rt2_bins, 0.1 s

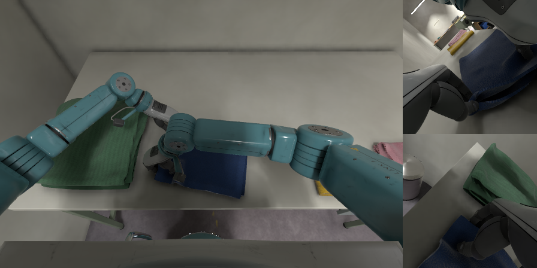R 351 113 818, -3 -18 -98, 16 97 -18, 22, tips 15 29 125, 21 65 126, 4 65 126. L 486 96 835, -1 -14 -99, 10 98 -14, 0, tips 16 -43 122, 16 -58 125, 4 -55 124. Base. Head 0 57. Camera 129 0 1375, 54 0 -84, 0 -100 0

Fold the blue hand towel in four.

0 128 127 128 127 128 128 255 129 135 126 128 124 126 128 125 127 128 128 128 128 128 128 255 128 128 128 128 128 128 128 128 128 128 128 128 128 128
